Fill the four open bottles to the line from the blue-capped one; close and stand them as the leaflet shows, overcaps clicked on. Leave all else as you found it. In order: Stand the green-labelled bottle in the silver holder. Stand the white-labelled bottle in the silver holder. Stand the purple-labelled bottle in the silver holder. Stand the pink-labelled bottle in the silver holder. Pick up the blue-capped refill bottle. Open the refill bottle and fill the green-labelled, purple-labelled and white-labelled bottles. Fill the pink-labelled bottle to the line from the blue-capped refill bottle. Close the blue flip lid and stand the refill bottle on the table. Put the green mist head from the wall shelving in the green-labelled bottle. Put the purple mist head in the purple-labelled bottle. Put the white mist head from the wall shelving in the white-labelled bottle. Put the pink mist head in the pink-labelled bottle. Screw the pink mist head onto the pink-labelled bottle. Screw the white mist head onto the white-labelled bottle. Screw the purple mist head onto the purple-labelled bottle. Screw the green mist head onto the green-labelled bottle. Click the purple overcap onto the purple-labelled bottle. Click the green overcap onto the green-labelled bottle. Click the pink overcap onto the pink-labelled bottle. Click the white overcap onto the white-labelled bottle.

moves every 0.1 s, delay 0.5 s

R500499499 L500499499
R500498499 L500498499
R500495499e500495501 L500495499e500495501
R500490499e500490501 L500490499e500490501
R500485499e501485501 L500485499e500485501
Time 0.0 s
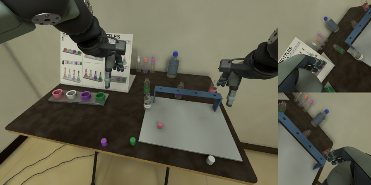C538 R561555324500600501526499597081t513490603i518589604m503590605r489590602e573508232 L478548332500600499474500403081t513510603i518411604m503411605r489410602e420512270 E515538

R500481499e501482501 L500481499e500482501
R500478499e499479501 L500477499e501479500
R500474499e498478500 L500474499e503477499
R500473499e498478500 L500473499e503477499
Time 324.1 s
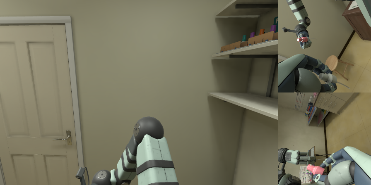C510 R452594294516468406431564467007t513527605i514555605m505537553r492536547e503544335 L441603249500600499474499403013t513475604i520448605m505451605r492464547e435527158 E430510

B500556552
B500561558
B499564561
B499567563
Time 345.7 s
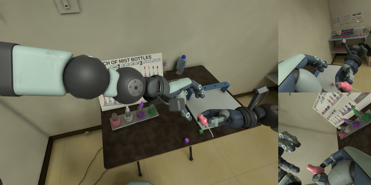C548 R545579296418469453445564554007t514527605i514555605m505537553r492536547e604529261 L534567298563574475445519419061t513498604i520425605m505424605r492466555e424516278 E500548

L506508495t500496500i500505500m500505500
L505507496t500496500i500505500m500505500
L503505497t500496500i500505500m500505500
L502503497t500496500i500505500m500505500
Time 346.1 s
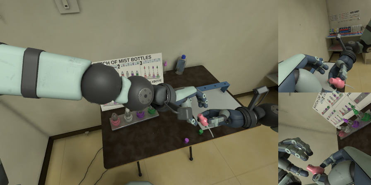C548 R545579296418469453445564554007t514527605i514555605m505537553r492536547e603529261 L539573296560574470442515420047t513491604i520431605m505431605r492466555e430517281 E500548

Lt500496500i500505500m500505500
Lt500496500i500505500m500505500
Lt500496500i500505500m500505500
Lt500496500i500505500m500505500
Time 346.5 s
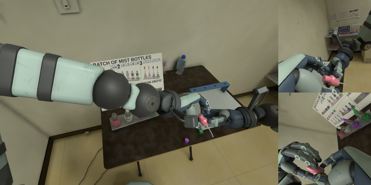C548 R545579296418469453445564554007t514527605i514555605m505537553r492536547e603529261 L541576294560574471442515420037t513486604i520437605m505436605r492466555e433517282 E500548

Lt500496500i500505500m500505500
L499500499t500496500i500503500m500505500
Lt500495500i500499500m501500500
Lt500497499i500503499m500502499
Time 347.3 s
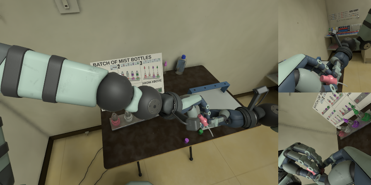C548 R545579296418469453445564554007t513527605i514555605m505537553r492536547e603529261 L542577294560574471442515420018t513478605i520447606m505447606r492466555e434517282 E500548

Lr500500498
Lr500500498
Lr500500498
hold
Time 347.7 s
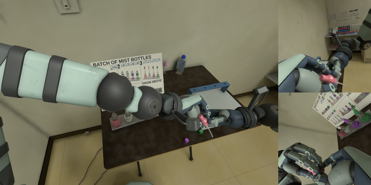C548 R545579296418469453445564554007t513527605i514555605m505537553r492536547e603529261 L542577294560574471442515420015t513476604i520448605m505448605r492466554e434517282 E500548

L498499499r500500498
hold
L498500499
L498500499r500499498
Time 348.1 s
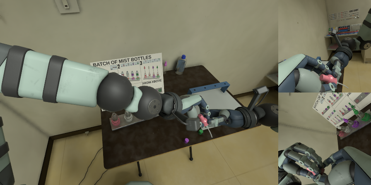C548 R545579296418469453445564554007t513527605i514555605m505537553r492536547e603529261 L542577294560574471442515420015t513475604i520448606m505448605r492466551e434517282 E500548

hold
hold
hold
Li498511496r500499499
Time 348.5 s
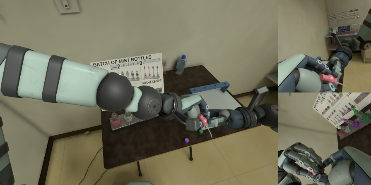C548 R545579296418469453445564554007t513527605i514555605m505537553r492536547e603529261 L542577294560574471442515420015t513475604i520448606m505448605r492466549e434517282 E500548

hold
hold
Rt503514495
hold
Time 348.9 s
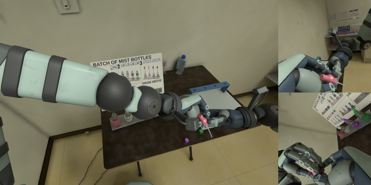C548 R545579296418469453445564554007t513527605i514555605m505537553r492536547e603529261 L542577294560574471442515420015t513475604i520448606m505448605r492465547e434517282 E500548

hold
hold
hold
hold
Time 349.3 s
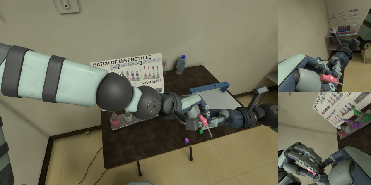C548 R545579296418469453445564554007t513527605i514555605m505537553r492536547e603529261 L542577294560574471442515420014t513475604i520448606m505448605r492464546e434517282 E500548

hold
hold
hold
hold
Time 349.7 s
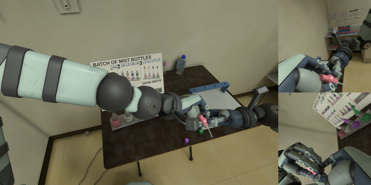C548 R545579296418469453445564554007t513527604i514555605m505537553r492536547e603529261 L542577294560574471442515420014t514475604i520448606m505449605r492464546e434517282 E500548

hold
Rt502511497i501488496
Rt501504499i500496499
Rt500499500i500501500
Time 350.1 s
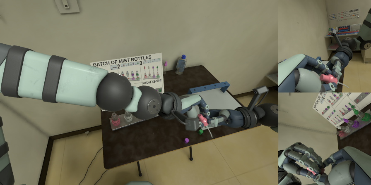C548 R545579296418469453445564554007t513527604i514555605m505537553r492536547e603529261 L542577294560574471442515420014t514475604i520448606m505449605r492464546e434517282 E500548

R500500499
Rt500499500
Rt500499500i501500500
R499499499t500497500i500502500
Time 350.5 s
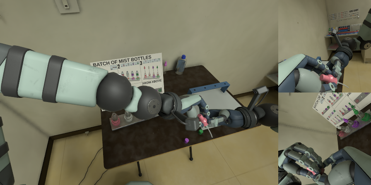C548 R545579296418469453445564554007t513527604i513555605m505537553r492536547e603529261 L542577294560574471442515420014t514475604i520448606m505449605r492464546e434517282 E500548

Rt500492500i500507500m500499503r500499502
Rt500491500i500508500m500500505r500499504
Ri500505500m500500505r500500505
Ri499500500m500500505r500499505
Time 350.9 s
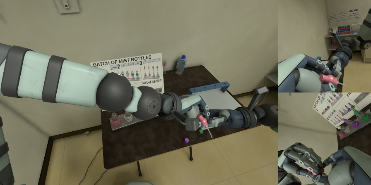C548 R545579296418469453445564554009t513526605i513557605m505537553r492536547e603529261 L542577294560574471442515420014t513476604i520449605m505449605r492464546e434517282 E500548

Rm500500504r500499504
Rm500500503r500499503
Rm500500502
R500499499r500500501
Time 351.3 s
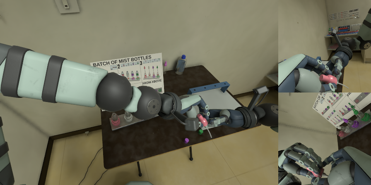C548 R545579296418469453445564554018t513519605i513563606m505537556r492535549e603529261 L542577294560574471442515420014t513476604i520449605m505449605r492464546e434517282 E500548

hold
R500500499
hold
R501500500 L497497500
